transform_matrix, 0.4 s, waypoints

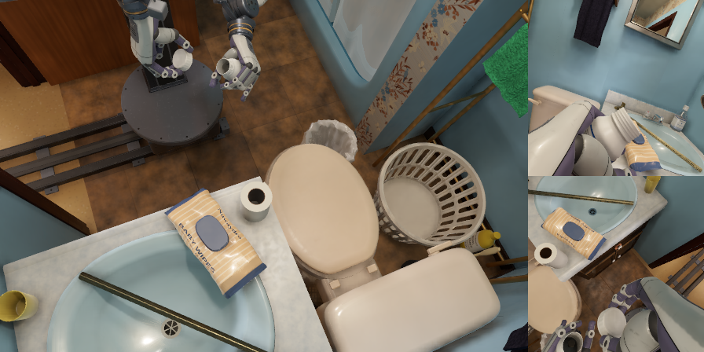R 463 6 1117, 1 65 -76, 35 -71 -61, 35, tips 16 21 124, 24 71 125, 6 70 125, -10 43 56, -22 42 51. L 497 92 1004, 51 -75 -42, -86 -43 -28, 12, tips 17 -7 124, 20 -38 115, 5 -30 95, -8 -25 92, -37 -67 113. Base. Camera 994 -68 1826, -30 19 -94, 37 93 7
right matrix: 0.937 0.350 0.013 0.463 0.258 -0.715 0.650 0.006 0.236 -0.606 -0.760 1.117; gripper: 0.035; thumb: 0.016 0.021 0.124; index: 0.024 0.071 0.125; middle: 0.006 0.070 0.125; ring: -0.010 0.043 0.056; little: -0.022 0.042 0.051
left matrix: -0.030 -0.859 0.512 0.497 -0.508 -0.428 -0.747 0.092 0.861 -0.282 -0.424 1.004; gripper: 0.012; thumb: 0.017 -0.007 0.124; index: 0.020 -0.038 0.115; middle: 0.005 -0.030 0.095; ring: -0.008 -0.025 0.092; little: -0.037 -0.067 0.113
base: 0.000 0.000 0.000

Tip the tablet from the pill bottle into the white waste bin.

right matrix: 0.937 0.350 0.013 0.463 0.258 -0.715 0.650 0.006 0.236 -0.605 -0.760 1.117; gripper: 0.020; thumb: 0.020 0.057 0.111; index: 0.021 0.052 0.120; middle: 0.006 0.053 0.118; ring: -0.010 0.044 0.056; little: -0.021 0.041 0.052
left matrix: 0.122 -0.747 0.653 0.505 -0.286 -0.656 -0.698 0.179 0.950 -0.102 -0.294 0.968; gripper: 0.000; thumb: 0.016 -0.018 0.126; index: 0.020 -0.035 0.113; middle: 0.005 -0.026 0.086; ring: -0.008 -0.021 0.083
